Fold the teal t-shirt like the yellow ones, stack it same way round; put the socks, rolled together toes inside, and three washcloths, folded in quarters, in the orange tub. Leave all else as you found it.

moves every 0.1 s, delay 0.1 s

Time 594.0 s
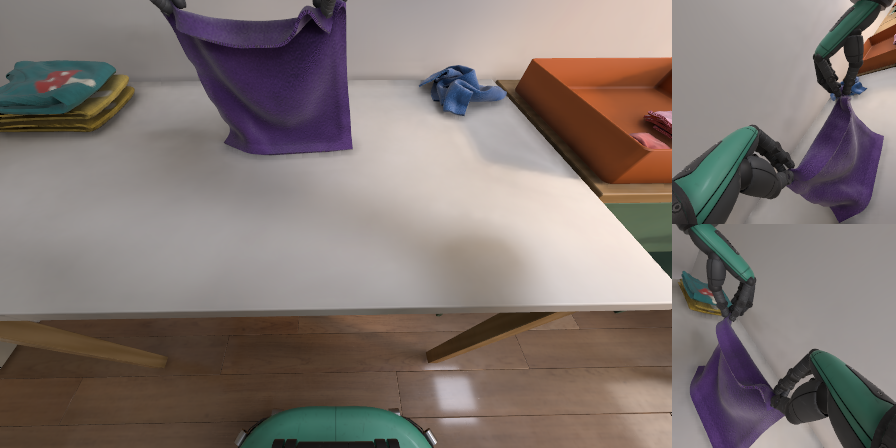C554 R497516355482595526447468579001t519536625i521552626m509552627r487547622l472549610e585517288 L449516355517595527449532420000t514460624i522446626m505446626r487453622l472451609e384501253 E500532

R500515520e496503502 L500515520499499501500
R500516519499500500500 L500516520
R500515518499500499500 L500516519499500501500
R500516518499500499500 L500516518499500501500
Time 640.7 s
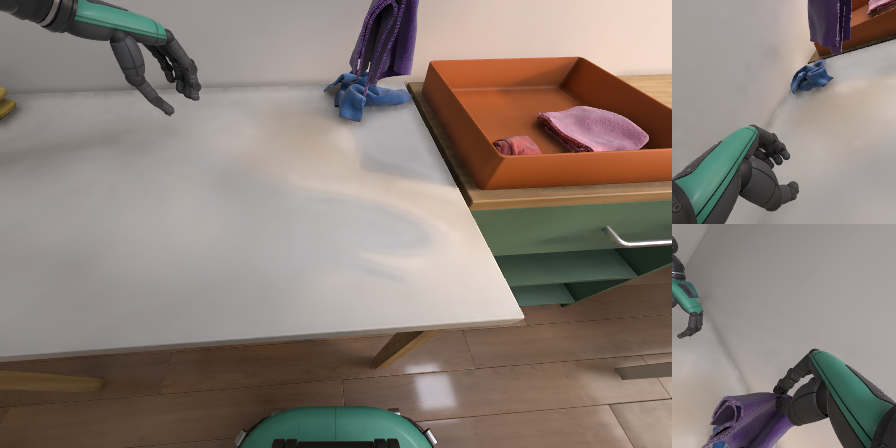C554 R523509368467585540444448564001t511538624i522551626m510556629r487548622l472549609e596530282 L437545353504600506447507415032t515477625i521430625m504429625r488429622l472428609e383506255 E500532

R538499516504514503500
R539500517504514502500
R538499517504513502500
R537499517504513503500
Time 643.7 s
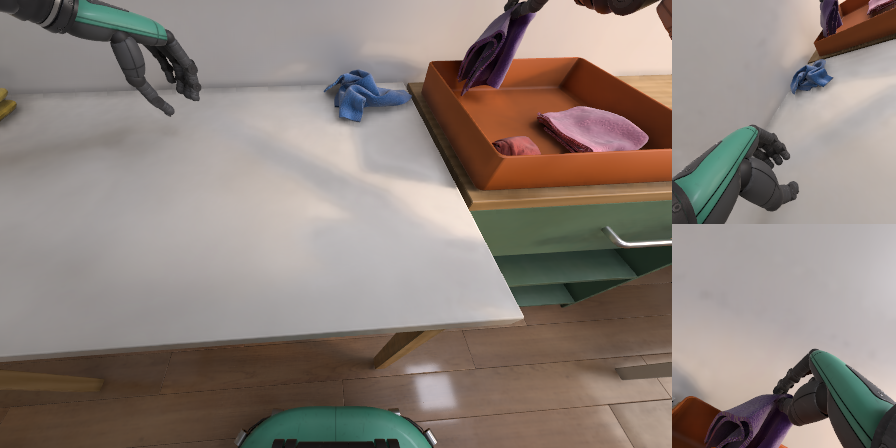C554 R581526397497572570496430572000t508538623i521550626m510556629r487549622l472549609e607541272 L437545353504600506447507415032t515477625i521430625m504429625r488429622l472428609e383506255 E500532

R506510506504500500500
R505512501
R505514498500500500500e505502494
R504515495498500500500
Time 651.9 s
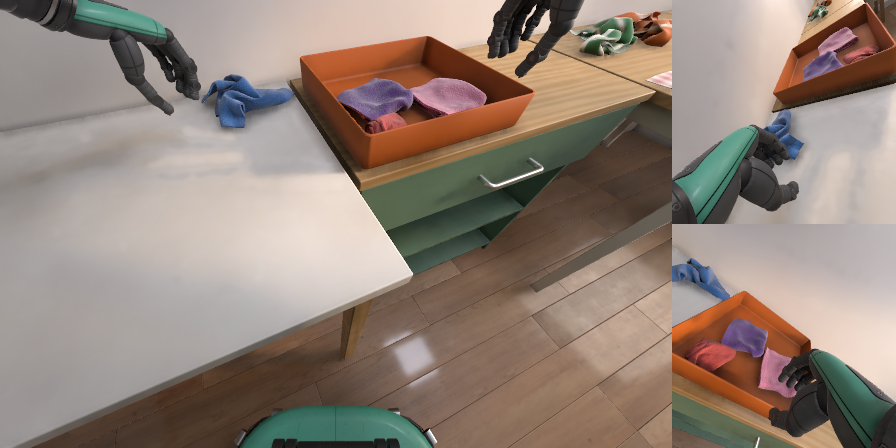C554 R563531353496599510468489594037t515521625i521573625m504573625r488574622l472576609e612532268 L437545353503600506447507415032t515477625i521430625m504429625r488429622l472428609e383506255 E500532

hold
hold
L501499501t500499500i500499501r500501500l501501500
L503499505500499500500t500496500i500503501m500504500r500504500l501503500
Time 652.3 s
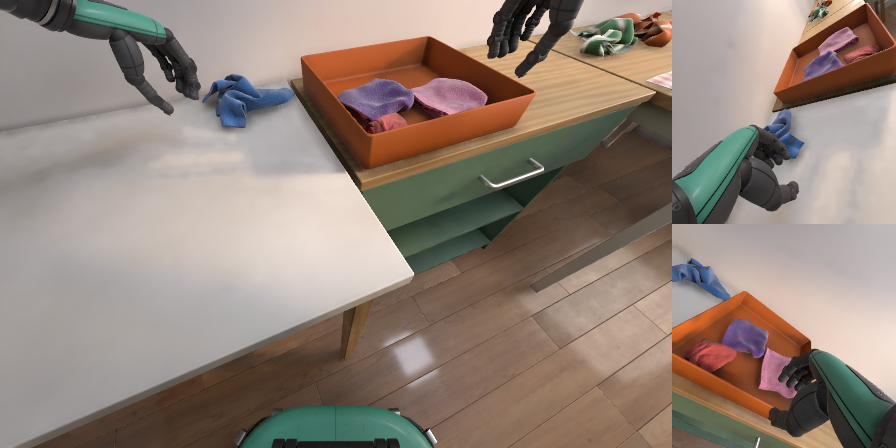C554 R563531353497599510468489594037t515521625i521573625m504573625r488574622l472576609e612532268 L437545353504600506447507415032t515477625i521430625m504429625r488429622l472428609e383506255 E500532

L506500511501499500500i500504500
L509500516501498499500t500493499m500502500
L510500518501498499500t500499500m500502500l500501500
L511499519502498499500m500501500
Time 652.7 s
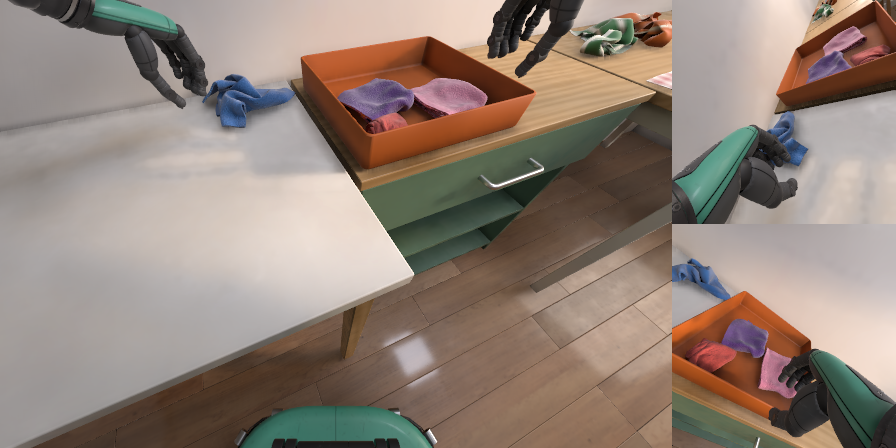C554 R563531353497599510468489594037t515521625i521573625m504573625r488574622l472576609e612532268 L440545358504600506449508414023t515471624i521433625m504433625r488433622l473430609e386505259 E500532

L512499519502497500500
L512500519
L513502518501498499500
L512505516501499499500
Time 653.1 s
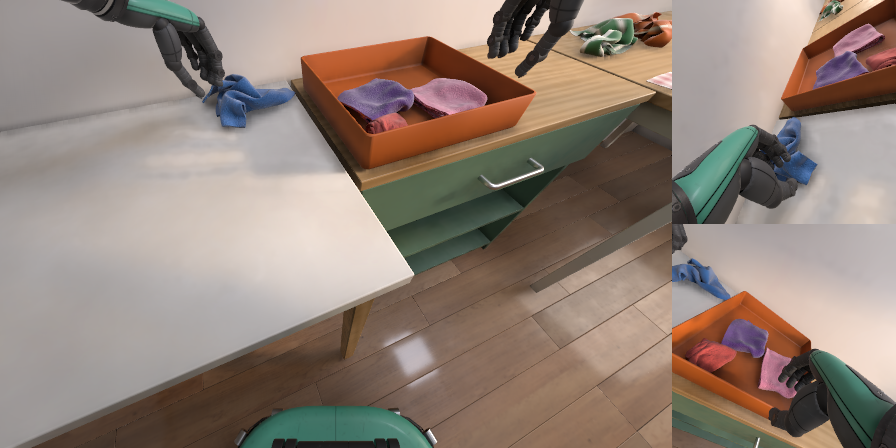C554 R563531353497599510468489594037t515521625i521573625m504573625r488574622l472576609e612532268 L445545366505600508452509413024t515472624i521433625m504434625r488433622l473431609e392502266 E500532

L511508515
L510510512
L508510509
L504506505
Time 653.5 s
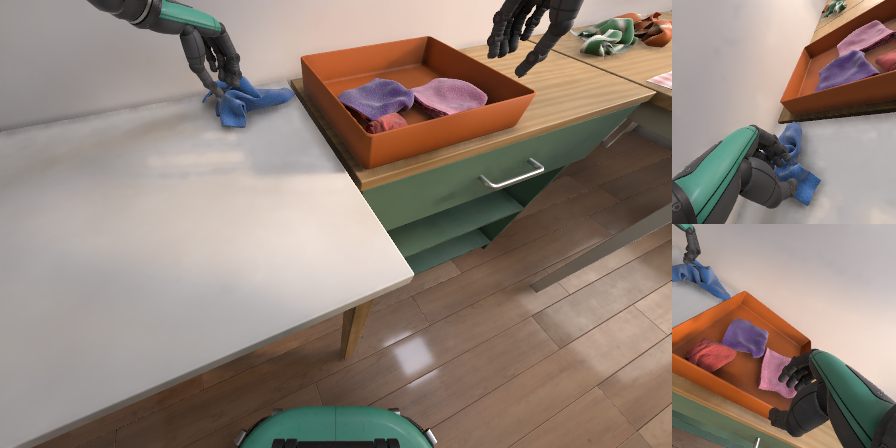C554 R563531353497599510468489594037t515521625i521573625m504573625r488574622l472576609e612532268 L450549372505599509452510413024t515472624i521433625m504434625r488433622l473431609e397503271 E500532

hold
hold
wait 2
L500504501
L501509502500499500500
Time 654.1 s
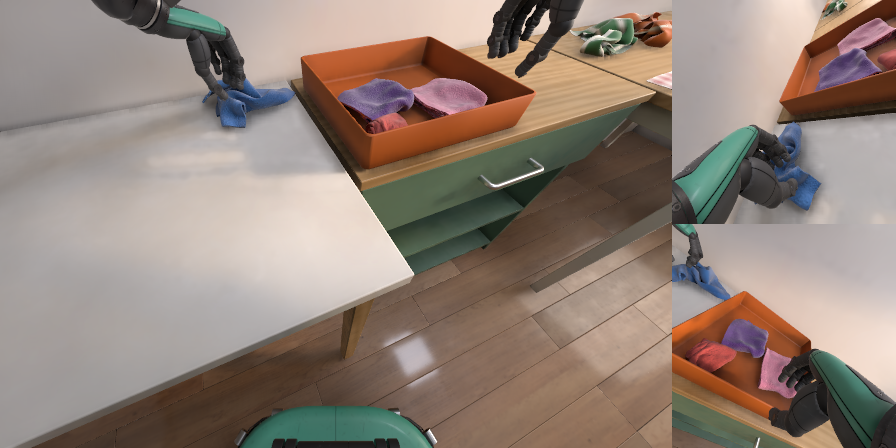C554 R563531353497599510468489594037t515521625i521573625m504573625r488574622l472576609e612532268 L450550373505599509452510413024t515472624i521433625m504434625r488433622l473431609e398503273 E500532

L502514503
L502515503500499500500
L501514503
L501511502500499500500
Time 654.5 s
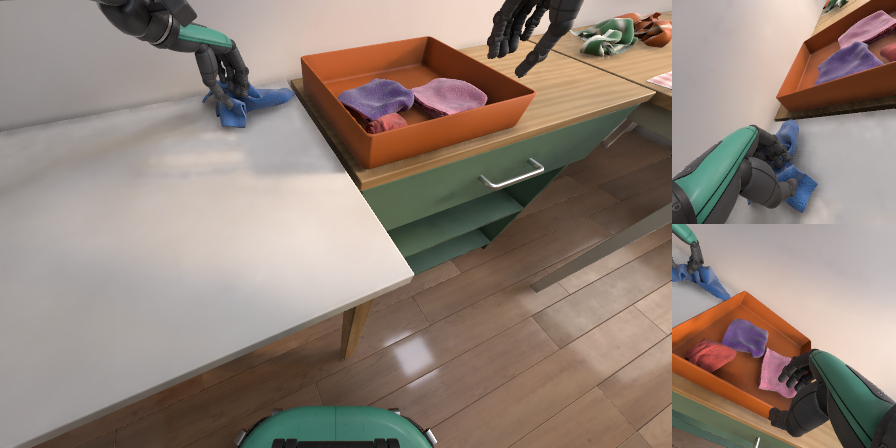C554 R563531353497599510468489594037t515521625i521573625m504573625r488574622l472576609e612532268 L451555374505599509453510412024t515472624i521433625m504434625r488433622l473431609e399505274 E500532

hold
hold
L500499500
L500500500
Lt500497500i500502500m500503500r500503500l500502500
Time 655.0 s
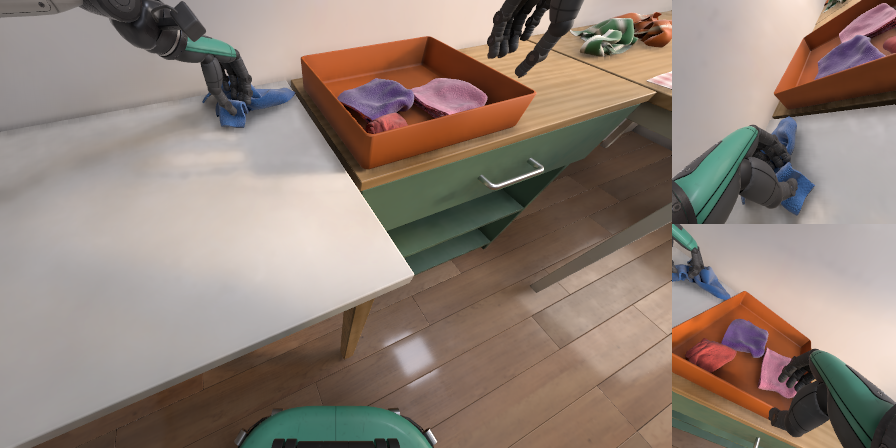C554 R563531353497599510468489594037t515521625i521573625m504573625r488574622l472576609e612532268 L451558375505599509454510412024t515472624i521433625m504434625r488433622l473431609e399505275 E500532

Lt500495500i500504500m500505500r500505500l500505500
Lt500495500i500504500r500505500
Lt500495500i500504500m500505500r500505500l500505500
Lt500495500i500505500m500505500r500505500l500504500
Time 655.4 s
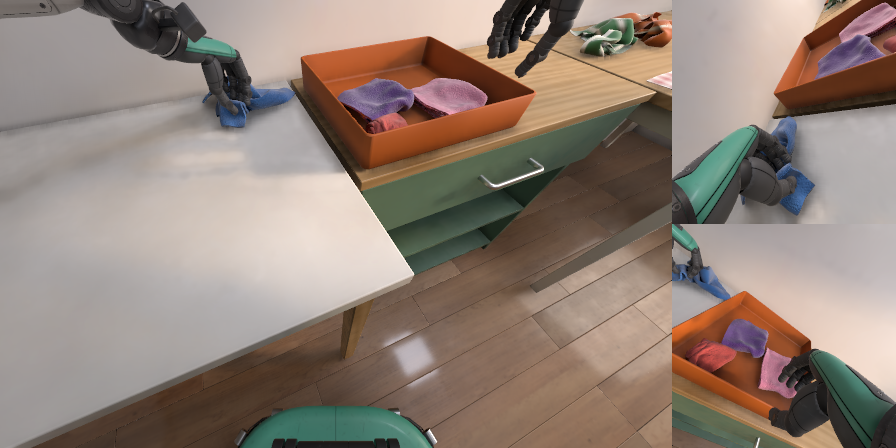C554 R563531353497599510468489594037t515521625i521573625m504573625r488574622l472576609e612532268 L451559375505599509454510412018t515469625i521436625m504437625r488436622l473434609e399505275 E500532

Lt500495500m500505500r500505500l500504500
Lt500495500i500505500m500505500r500505500l500505500
Lt500495500i500505500m500506500r500506500l500504500
Lt500494500i500505500m500506500r500506500l500505500
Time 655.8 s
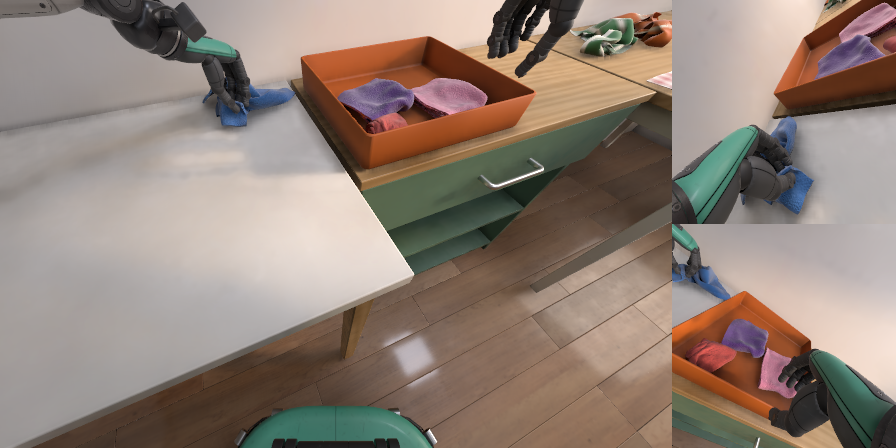C554 R563531353497599510468489594037t515521625i521573625m504573625r488574622l472576609e612532268 L451558375505599509454510412007t515464625i521441625m504442626r488443622l472440609e399505275 E500532

Lt499493500i500506500m500507499r500506500l500505500
Li500507499m500508498r500506500l500505500
Lt499496499i500508499m500509498l500505500
Li500509498m500505498l500505500
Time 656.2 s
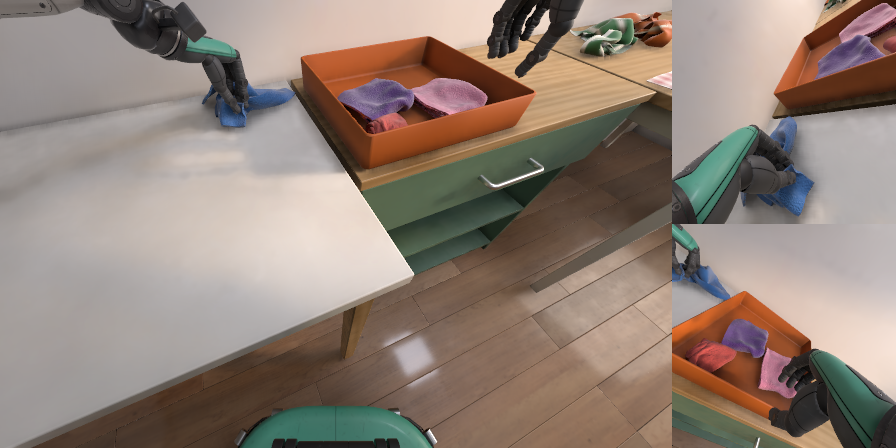C554 R563531353497599510468489594037t515521625i521573625m504573625r488574622l472576609e612532268 L451558375505599509454510412003t516463626i521444627m504445628r487450622l472446609e399505275 E500532

Lt501480493i499510496m501508495r500502499
Lt503465486i498516493m501510494
Lt504455478i497520490m501514492
hold
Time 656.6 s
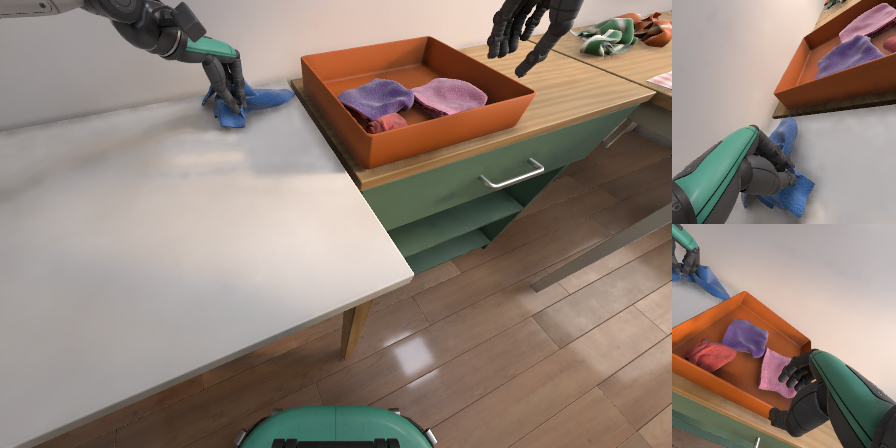C554 R563531353497599510468489594037t515521625i521573625m504573625r488574622l472576609e612532268 L451558375505599509454510412001t516464626i522449626m504447627r487453622l472451609e399505275 E500532

Lt504456479i497520490
hold
hold
hold
hold
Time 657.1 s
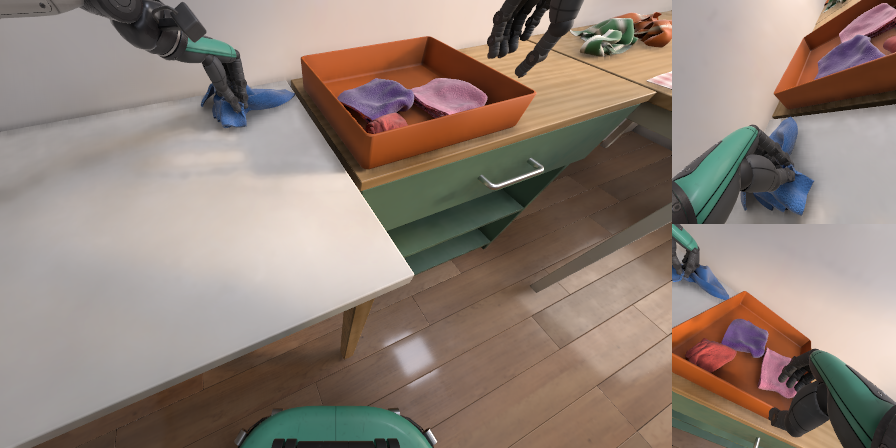C554 R563531353497599510468489594037t515521625i521573625m504573625r488574622l472576609e612532268 L451558375505599509454510412000t516460626i521445627m501448626r487453622l472451609e399505275 E500532

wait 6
L499494499501500500500
L499488498502500500500
L498484496503500499500
L498483495503500499500
L497481495503500499500
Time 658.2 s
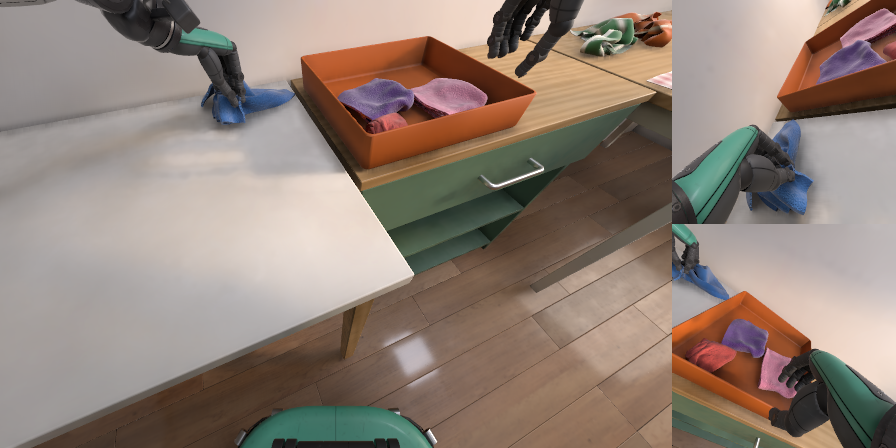C554 R563531353497599510468489594037t515521625i521573625m504573625r488574622l472576609e612532268 L451555375505599511454512412000t515460626i521445627m501448626r487453622l472451609e398504273 E500532

L497481494503501498500
L495481494503501498500
L495483493503501499500
L496485493502501499500
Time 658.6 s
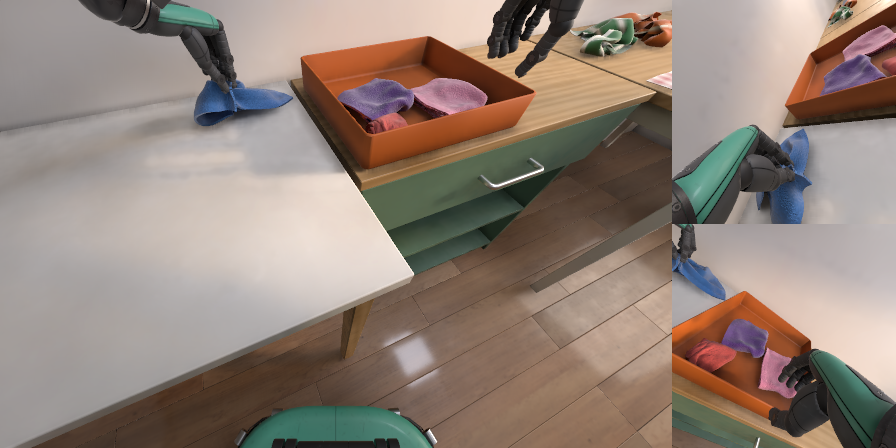C554 R563531353497599510468489594037t515521625i521573625m504573625r488574622l472576609e612532268 L449547372508598516454518413000t516460626i521445627m501448627r487453622l472451609e395503269 E500532

L497488494501501499500
L498493497
hold
L500500500500500500500
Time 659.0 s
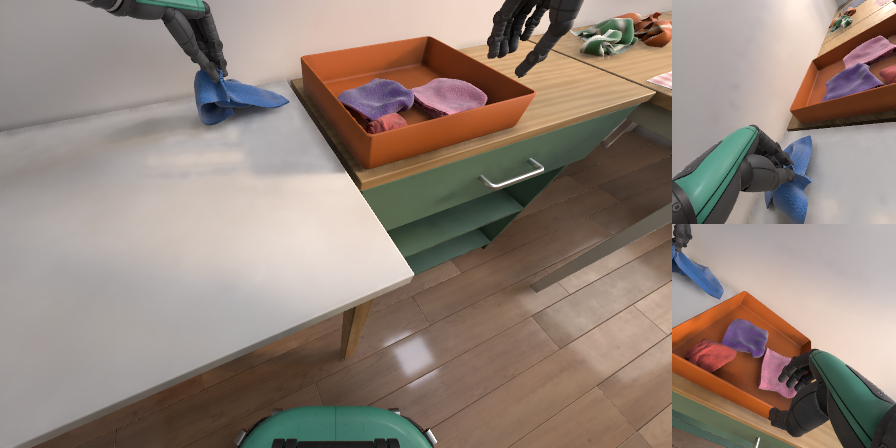C554 R563531353497599510468489594037t515521625i521573625m504573625r488574622l472576609e612532268 L448542370509598518453521414000t516460626i521445627m501448627r487453622l472451609e392502266 E500532

hold
L500499499
L500498499
L500492499501501500500
L499484499502501499500
L499479498502501499500i498524489
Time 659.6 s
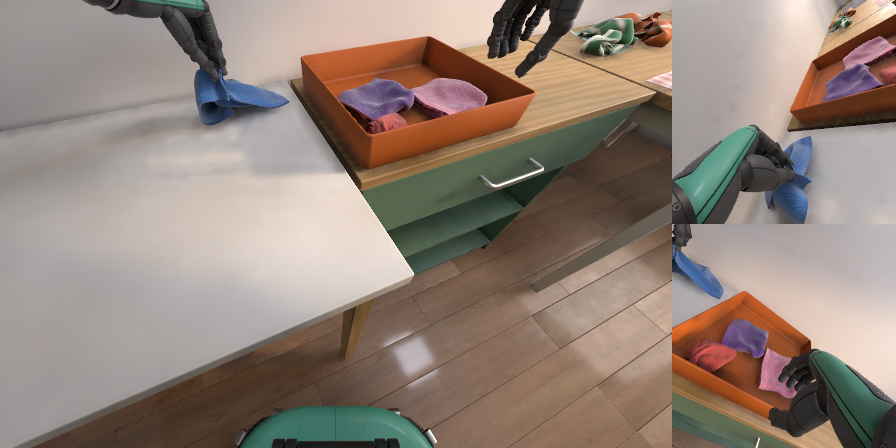C554 R563531353497599510468489594037t515521625i521573625m504573625r488574622l472576609e612532268 L448540370510598519453521414000t516460626i521445627m501448627r487453622l472451609e392502266 E500532

L499476498502502499500
L498473498502502498500
L498471498502502498500
L498470498503502499500
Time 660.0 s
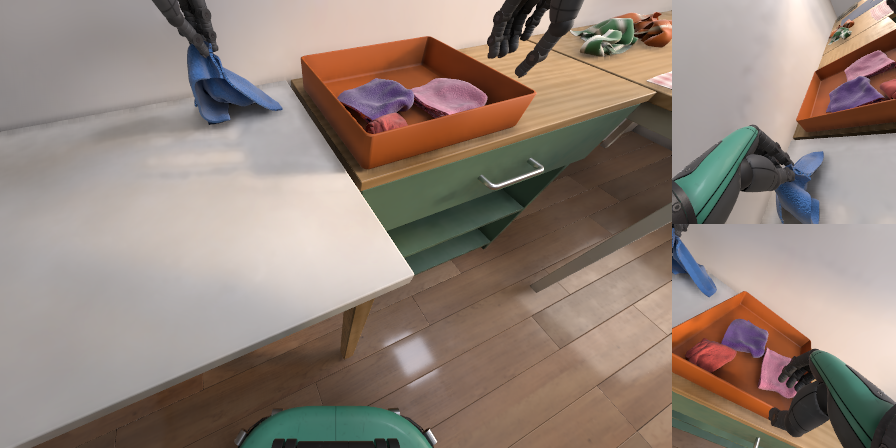C554 R563531353497599510468489594037t515521625i521573625m504573625r488574622l472576609e612532268 L448530370512597521451525416000t515459626i521445627m501448627r487453622l472451609e392500265 E500532

L498468498503502499500
L498467498503502498500
L498467498503502498500
L498466498504502498500
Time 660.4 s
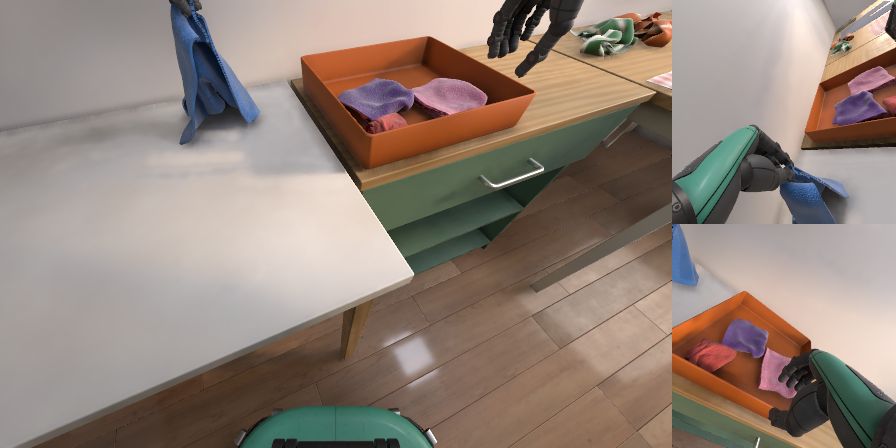C554 R563531353497599510468489594037t515521625i521573625m504573625r488574622l472576609e612532268 L447517369515596525450529419000t516459626i521445627m501448627r487453622l472451609e392498264 E500532

L497466499504502497500e502498501
L497467499504502497500
L497469499503503498500
L498469499503503498500
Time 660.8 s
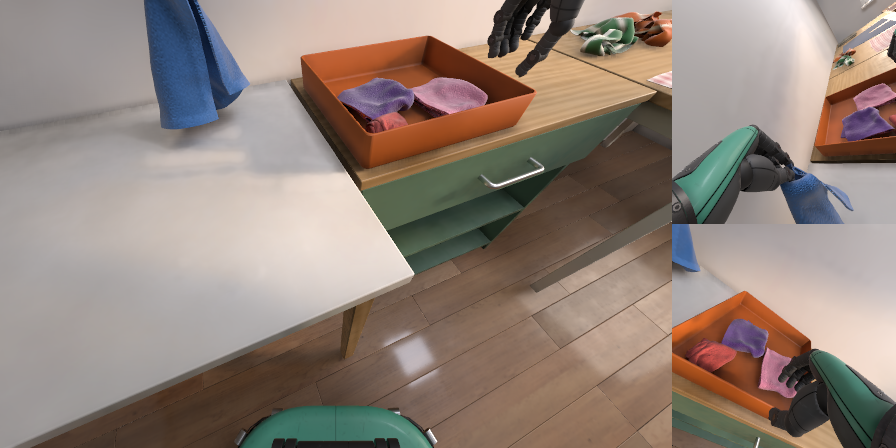C554 R563531353497599510468489594037t515521625i521573625m504573625r488574622l472576609e612532268 L446503369520593530448536422000t516459626i521445627m501448627r487453622l472451609e393496263 E500532

L498471499504502498500
L498474499503501498500
L497476500503501498500
L497479500503501498500
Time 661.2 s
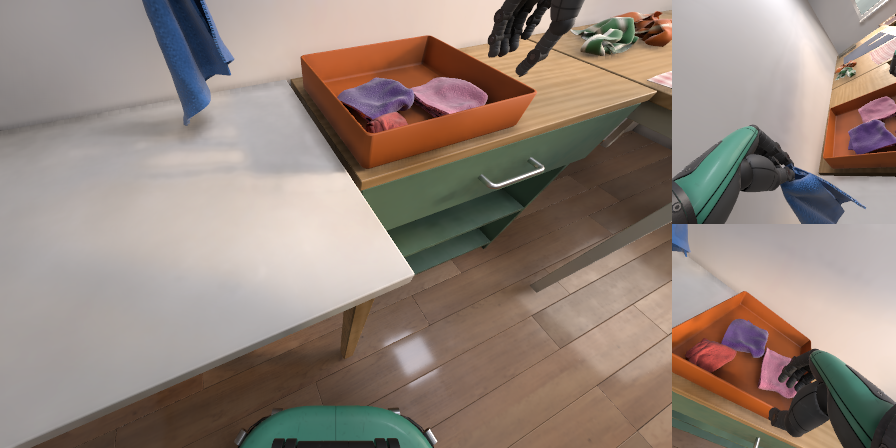C554 R563531353497599510468489594037t515521625i521573625m504573625r488574622l472576609e612532268 L445492368523591533447540426000t516459626i521445627m501448627r487453622l472451609e395493264 E500532

L498483500502501499500
L500490499
hold
hold
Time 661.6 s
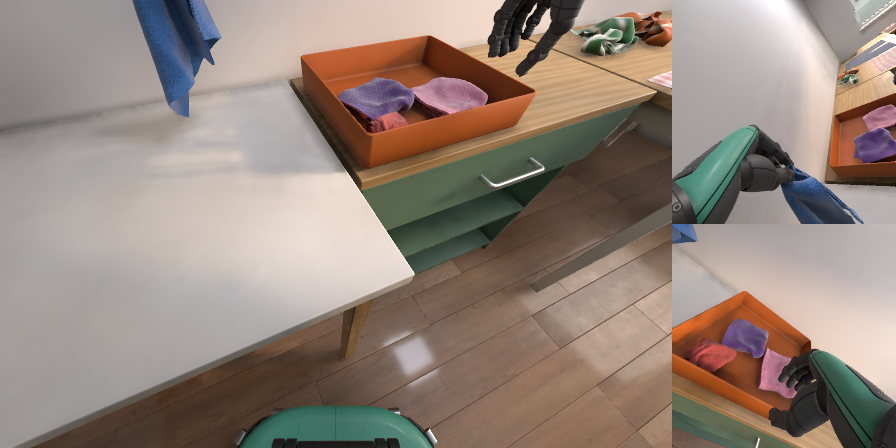C554 R563531353497599510468489594037t515521625i521573625m504573625r488574622l472576609e612532268 L445483368526590535447544428000t516459626i521445627m501448627r487453622l472451609e397492265 E500532

hold
hold
L500499500
hold
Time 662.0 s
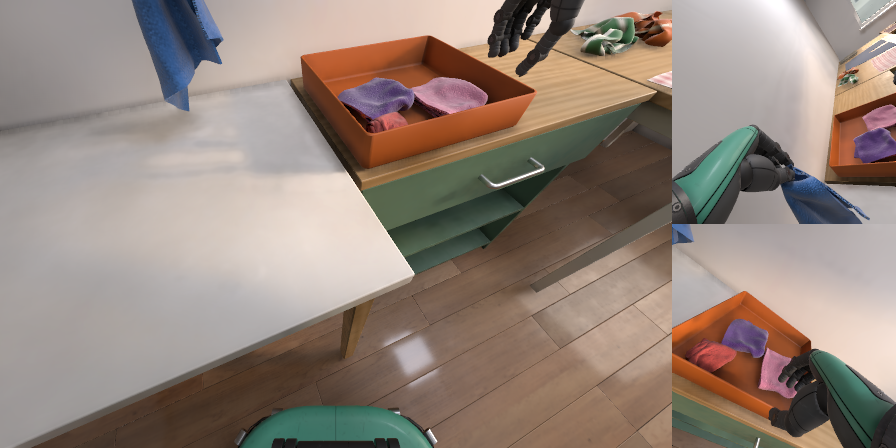C554 R563531353497599510468489594037t515521625i521573625m504573625r488574622l472576609e612532268 L445483368526590535447544428000t516459626i521445627m501448627r487453622l472451609e397492265 E500532

hold
hold
hold
hold
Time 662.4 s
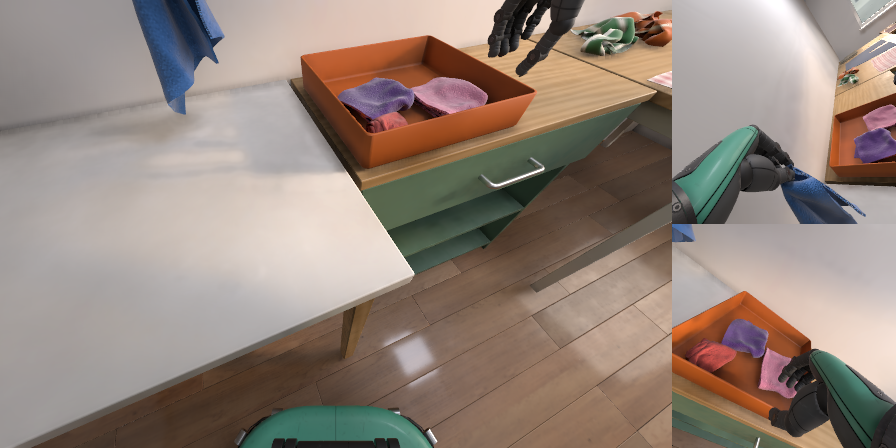C554 R563531353497599510468489594037t515521625i521573625m504573625r488574622l472576609e612532268 L444483369526590535447544428000t516459626i521445627m501448627r487453622l472451609e397492265 E500532

hold
hold
hold
hold
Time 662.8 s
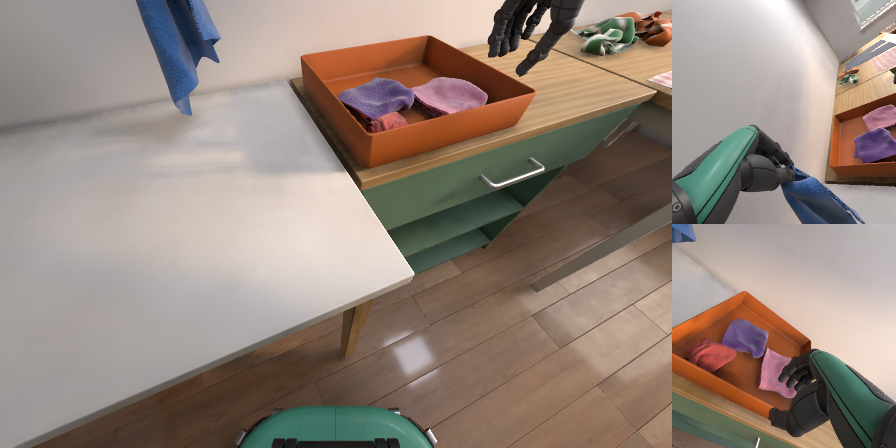C554 R563531353497599510468489594037t515521625i521573625m504573625r488574622l472576609e612532268 L445483369526590535447544428000t516459626i521445627m501448627r487453622l472451609e397492265 E500532

hold
hold
hold
hold
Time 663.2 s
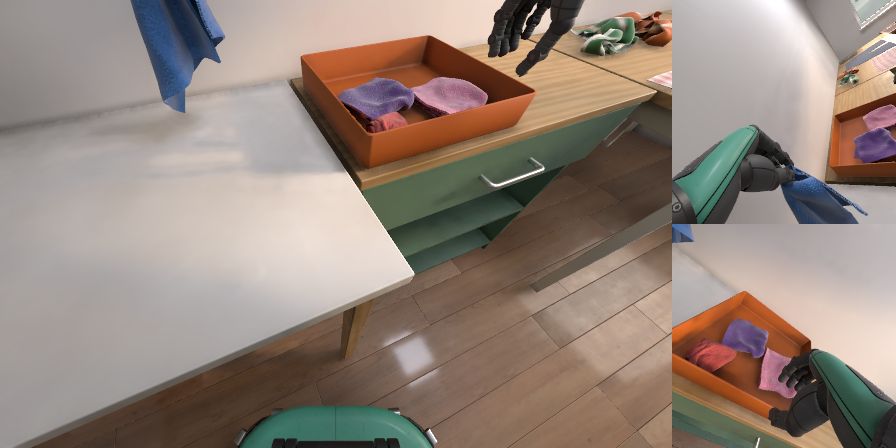C554 R563531353497599510468489594037t515521625i521573625m504573625r488574622l472576609e612532268 L445483369526590535447544428000t516459626i521445627m501448627r487453622l472451609e397492265 E500532

hold
hold
hold
hold
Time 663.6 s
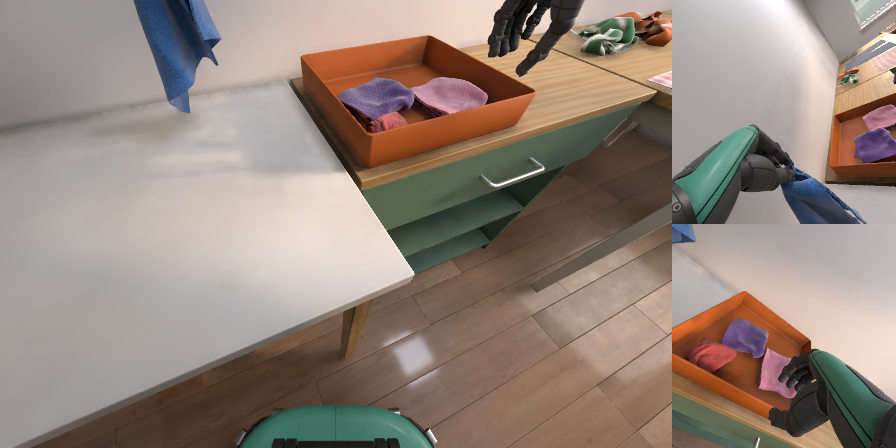C554 R563531353497599510468489594037t515521625i521573625m504573625r488574622l472576609e612532268 L445483369526590535447544428000t516459626i521445627m501448627r487453622l472451609e397492265 E500532

hold
hold
hold
hold
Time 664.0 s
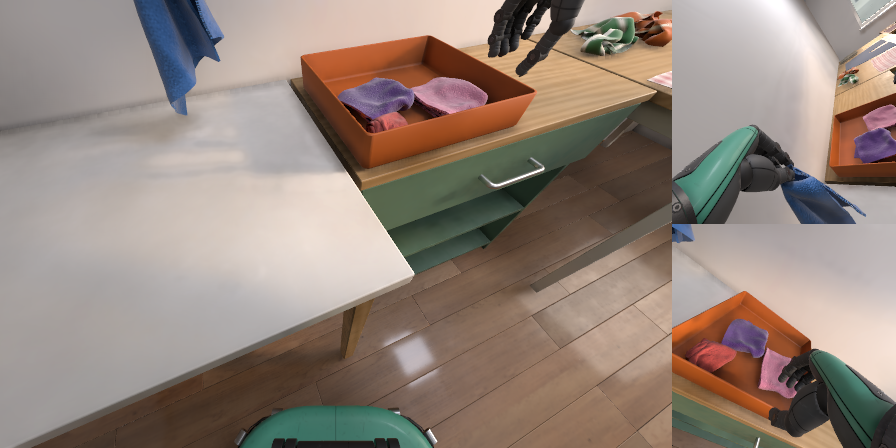C554 R563531353497599510468489594037t515521625i521573625m504573625r488574622l472576609e612532268 L445483369526590535447544428000t516459626i521445627m501448627r487453622l472451609e397492265 E500532

hold
hold
hold
hold
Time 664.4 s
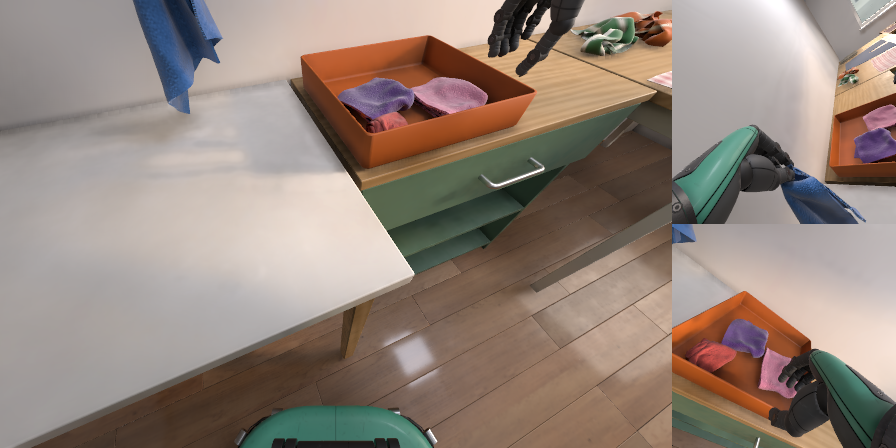C554 R563531353497599510468489594037t515521625i521573625m504573625r488574622l472576609e612532268 L445483369526590535447544428000t516459626i521445627m501448627r487453622l472451609e397492265 E500532

hold
hold
hold
hold
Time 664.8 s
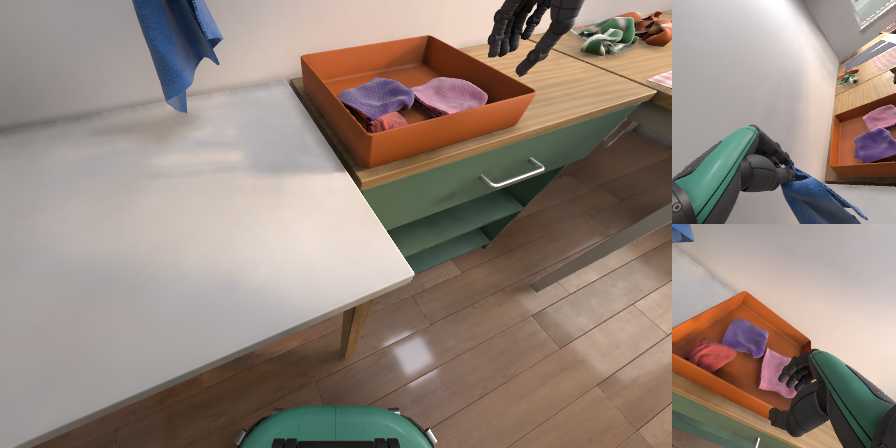C554 R563531353497599510468489594037t515521625i521573625m504573625r488574622l472576609e612532268 L445483369526590535447544428000t516459626i521445627m501448627r487453622l472451609e397492265 E500532

hold
hold
hold
hold
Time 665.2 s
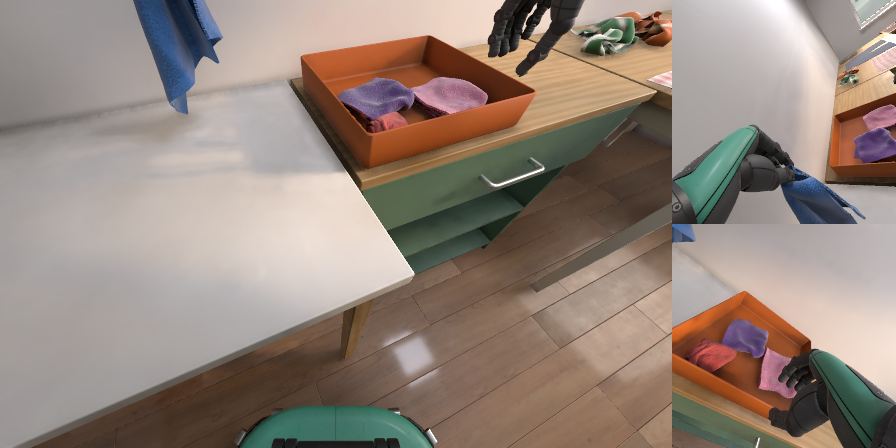C554 R563531353497599510468489594037t515521625i521573625m504573625r488574622l472576609e612532268 L445483369526590535447544428000t516459626i521445627m501448627r487453622l472451609e397492265 E500532

hold
hold
hold
hold
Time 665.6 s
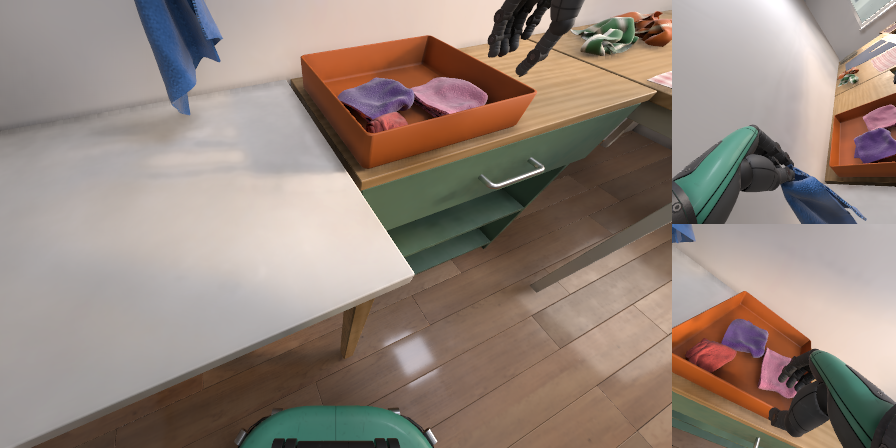C554 R563531353497599510468489594037t515521625i521573625m504573625r488574622l472576609e612532268 L445483369526590535447544428000t516459626i521445627m501448627r487453622l472451609e397492265 E500532

hold
hold
hold
hold
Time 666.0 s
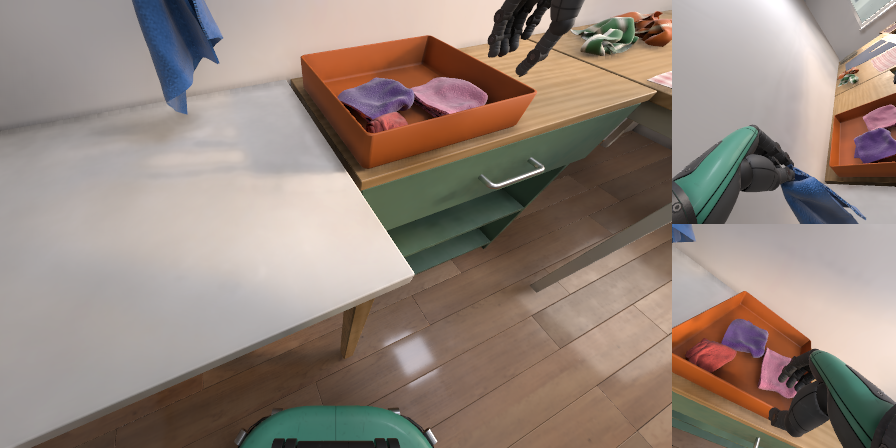C554 R563531353497599510468489594037t515521625i521573625m504573625r488574622l472576609e612532268 L445483369526590535447544428000t516459626i521445627m501448627r487453622l472451609e397492265 E500532

hold
hold
hold
hold
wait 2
